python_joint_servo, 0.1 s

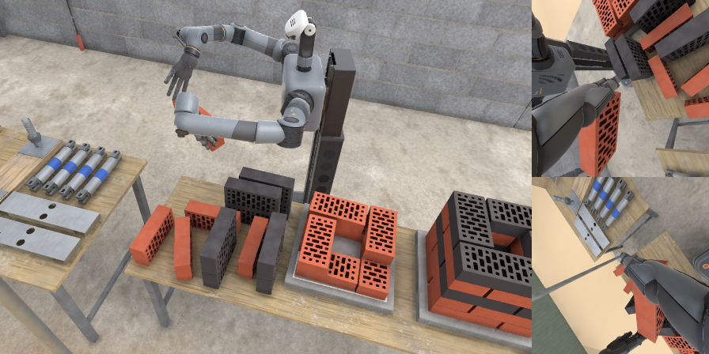R joints 89 45 -57 84 -75 54 -36, 575 152 638, 12 99 -3, 32 -7 -94, 27, tips 58 103 74, 33 142 97, 6 150 106, -23 153 85. L joints 110 105 -105 88 -46 95 6, 494 370 536, 57 -34 -74, 82 28 50, 28, tips 58 -103 74, 33 -142 96, 6 -153 101, -22 -145 96. Torso joints 637. Base. Camera 231 1449 1455, -2 -69 -72, -100 -2 5
right.servo_j([1.555, 0.788, -1.003, 1.462, -1.300, 0.951, -0.629])
right.gripper.move(0.027)
right.move_thumb(0.058, 0.103, 0.074)
right.move_index(0.033, 0.142, 0.097)
right.move_middle(0.006, 0.150, 0.106)
right.move_ring(-0.023, 0.153, 0.085)
left.servo_j([1.917, 1.830, -1.830, 1.539, -0.796, 1.660, 0.105])
left.gripper.move(0.028)
left.move_thumb(0.058, -0.103, 0.074)
left.move_index(0.033, -0.142, 0.096)
left.move_middle(0.006, -0.153, 0.101)
left.move_ring(-0.022, -0.145, 0.096)
torso.move(0.637)
base.move(0.000, 0.000, 0.000)

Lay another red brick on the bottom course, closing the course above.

right.servo_j([1.540, 0.773, -0.987, 1.491, -1.273, 0.899, -0.539])
right.gripper.move(0.025)
right.move_index(0.033, 0.143, 0.096)
right.move_middle(0.006, 0.151, 0.104)
right.move_ring(-0.019, 0.119, 0.117)
left.servo_j([1.923, 1.836, -1.826, 1.556, -0.759, 1.609, 0.217])
left.move_index(0.033, -0.142, 0.097)
left.move_middle(0.006, -0.153, 0.102)
left.move_ring(-0.019, -0.122, 0.115)
base.move(0.000, 0.000, -0.019)
